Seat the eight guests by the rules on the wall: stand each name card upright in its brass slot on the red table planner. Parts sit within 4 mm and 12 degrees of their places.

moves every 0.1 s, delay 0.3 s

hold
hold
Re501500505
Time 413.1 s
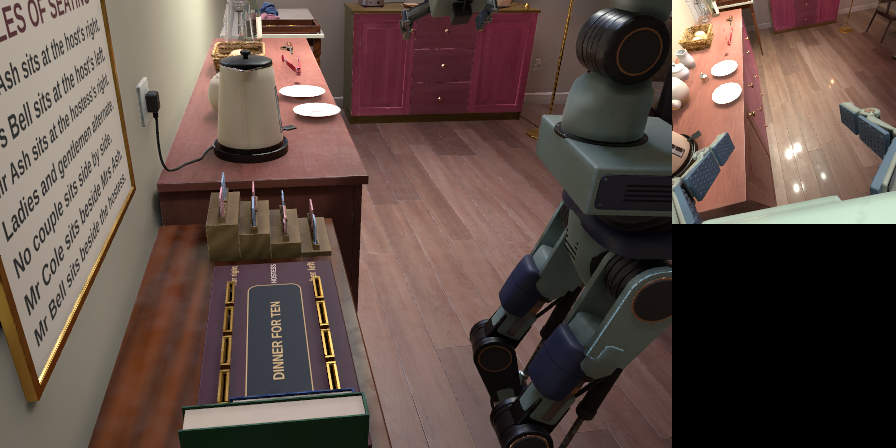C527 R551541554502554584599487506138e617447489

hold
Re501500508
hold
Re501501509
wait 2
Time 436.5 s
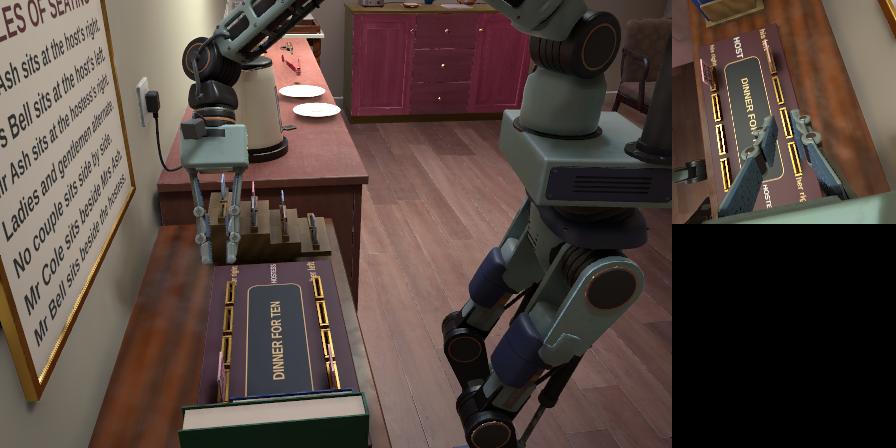C527 R452603443505587451401500489022e520493469

R491494554501500500500
R491495553
R491495551
R491495552501500500500
R491494553
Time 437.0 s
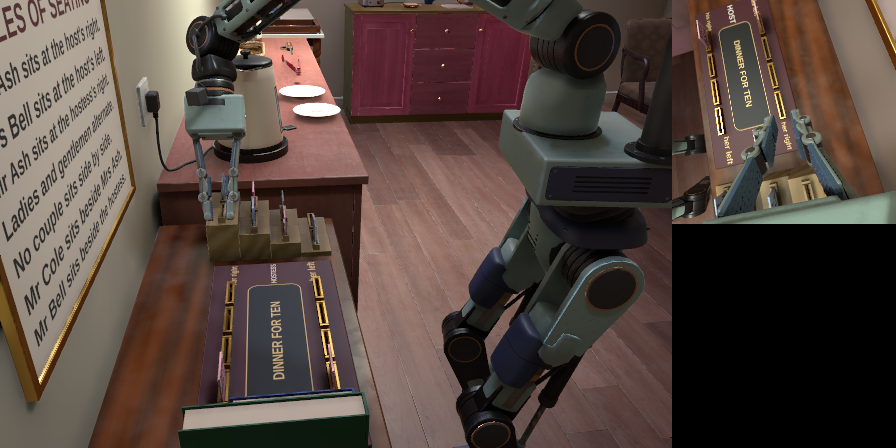C527 R447599471505588452401500489022e516495482

R492495552
R491496553
R492497551
R494499539
R495501526501500501500
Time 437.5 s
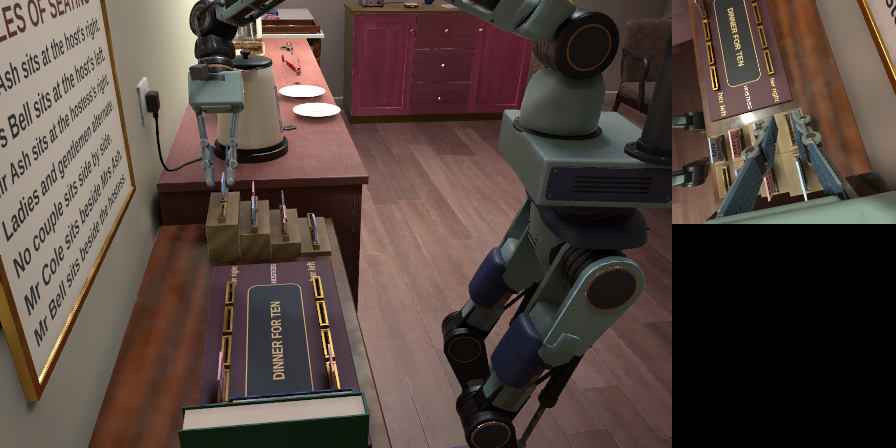C527 R443597500505588453401500489022e512502499

R497502514
hold
hold
hold
R500509500
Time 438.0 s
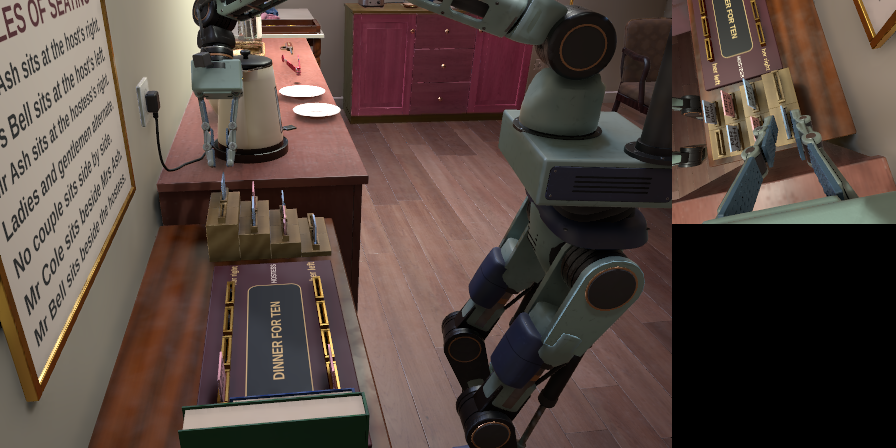C527 R441596516505588453401500489022e510507507

R501518500500500499500
R500522500
R499518500
R500510500
hold
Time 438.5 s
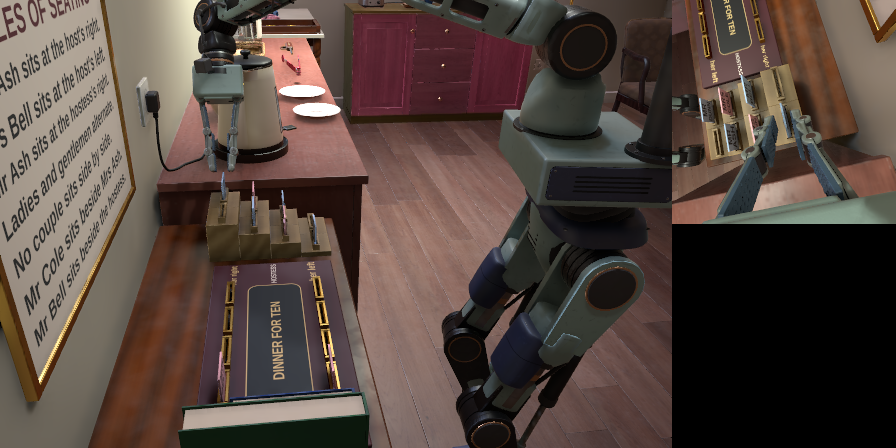C527 R441601516506588453401501489022e509511508

hold
R500500499500500500478
hold
hold
hold
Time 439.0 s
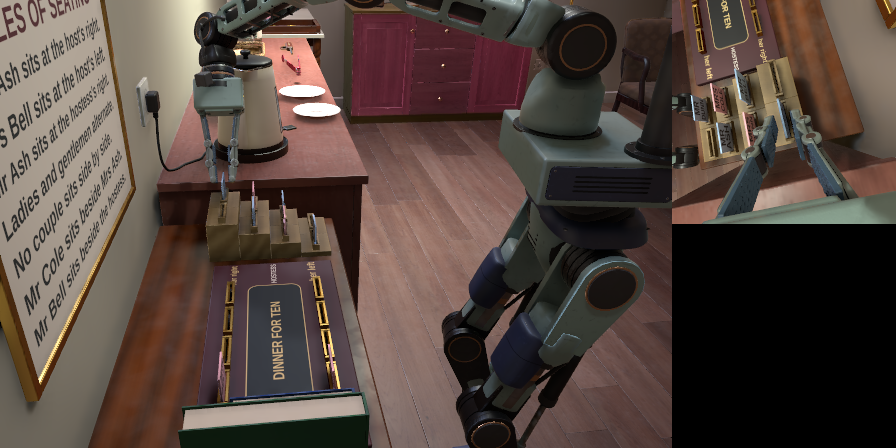C527 R441605516506588453401500489022e509512508

hold
hold
hold
hold
R500490500
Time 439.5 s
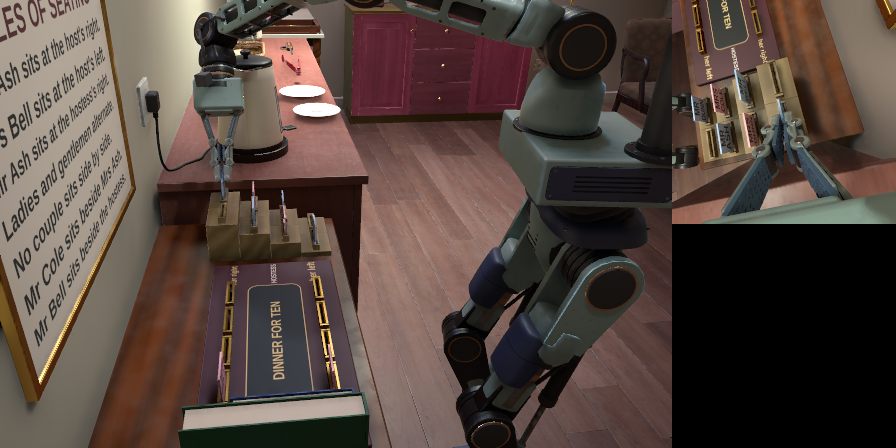C527 R441605515506588453401501489002e509512508

R501480498
R507474489
R514475476
R521483463
R526493455
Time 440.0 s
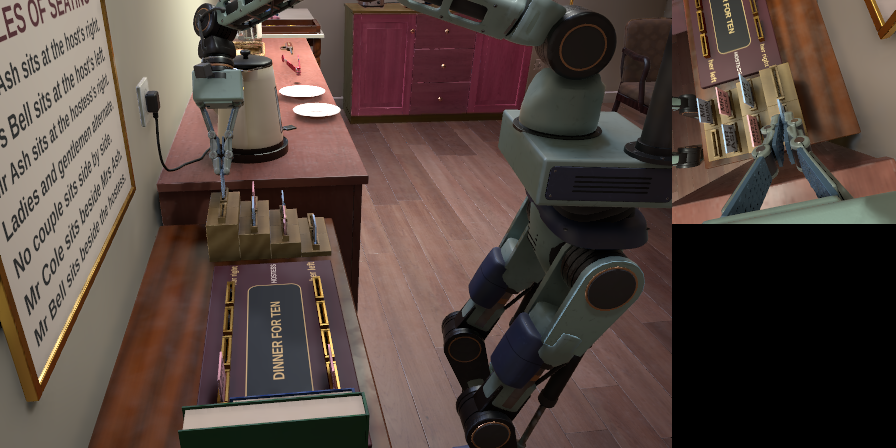C527 R442598514505588453401500489002e510506505

R528502451
R527505452
R528508451e517480467
R528509451
R528510451
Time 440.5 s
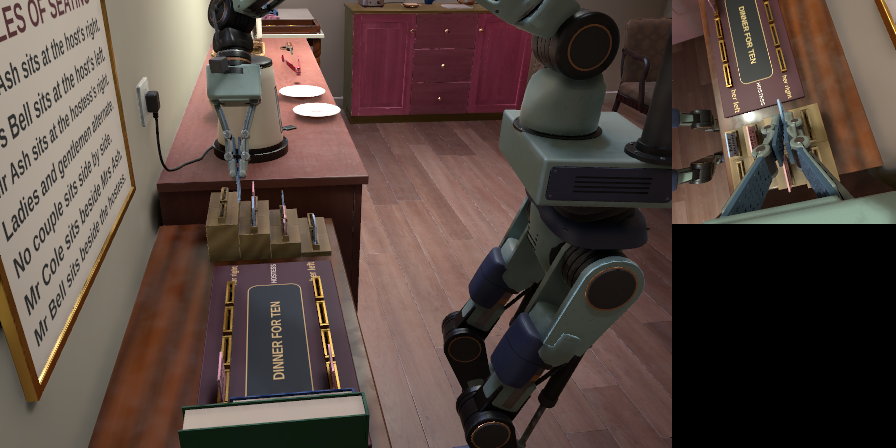C527 R455595490505588453401500489002e519488488

R527510451
R527511452
R528512452
R528511452
R527511452
